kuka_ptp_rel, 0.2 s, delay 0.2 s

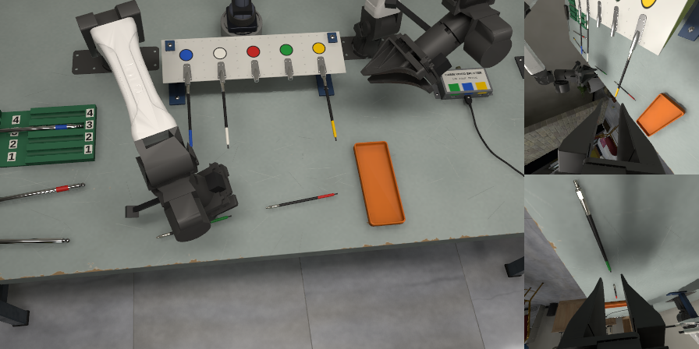R joints 19 41 65 70 60 -82, 476 -111 51, -10 49 -87, -98 -20 0, 30. L joints -15 -18 117 67 36 2, 280 217 199, 35 -74 -57, 0 61 -79, 30. Camera 807 -84 940, -41 9 -91, 11 99 5

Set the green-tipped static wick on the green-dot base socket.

R: PTP_REL {A1 0.66, A2 0.71, A3 0.75, A4 -1.77, A5 0.00, A6 0.42}
R: GRIP(23.0)
